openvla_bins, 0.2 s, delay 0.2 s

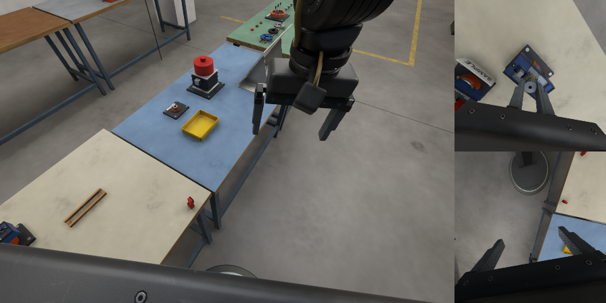R 113 -40 360, 0 59 81, -99 -9 7, 110. L -757 264 602, 0 59 81, -1 -81 59, 22. Camera 760, 0 -59 -81

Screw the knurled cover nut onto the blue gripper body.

128 128 128 128 128 128 255 128 128 128 128 181 201 0
